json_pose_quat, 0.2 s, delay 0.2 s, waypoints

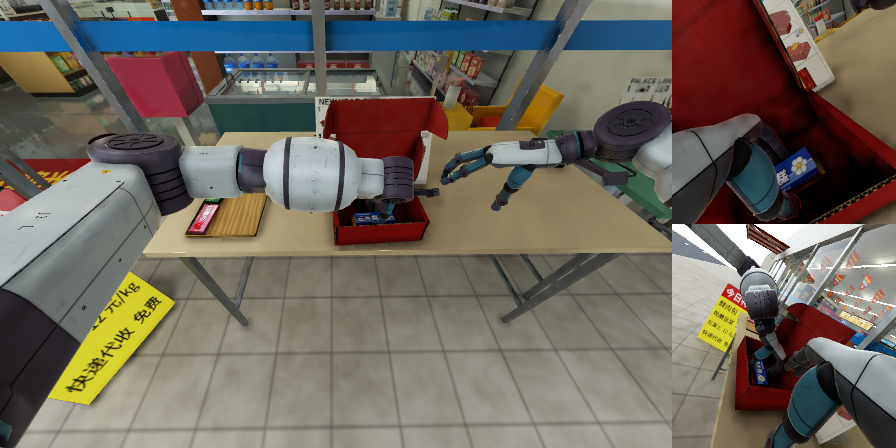R 670 -345 980, 12 28 -95, 40 87 30, 119, tips 21 -14 152, 30 129 154, 5 130 155. L 723 -130 836, -1 1 -100, -100 -8 0, 61, tips 21 -17 154, 30 -98 155, 6 -99 155. Base. Head 0 48. Camera 228 0 1345, 67 0 -74, 0 -100 0
{"right": {"position": [0.670, -0.345, 0.980], "rotation": [0.031, 0.211, 0.965, 0.151], "gripper": 0.119, "thumb": [0.021, -0.014, 0.152], "index": [0.030, 0.129, 0.154], "middle": [0.005, 0.130, 0.155]}, "left": {"position": [0.723, -0.130, 0.836], "rotation": [0.001, -0.734, 0.679, 0.004], "gripper": 0.061, "thumb": [0.021, -0.017, 0.154], "index": [0.030, -0.098, 0.155], "middle": [0.006, -0.099, 0.155]}, "base": [0.000, 0.000, 0.000], "head": [0.000, 0.837]}

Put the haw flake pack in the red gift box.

{"right": {"position": [0.670, -0.344, 0.979], "index": [0.030, 0.130, 0.154]}, "left": {"position": [0.722, -0.130, 0.854], "gripper": 0.062, "index": [0.030, -0.099, 0.155]}}
